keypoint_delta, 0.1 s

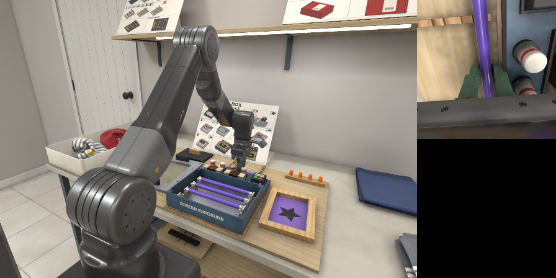R 139 454 844, 0 100 0, -49 0 -87, 21. Base. Camera 1286, 0 34 94, 100 0 0

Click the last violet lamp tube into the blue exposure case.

R500500500494500489506500510 B500500500
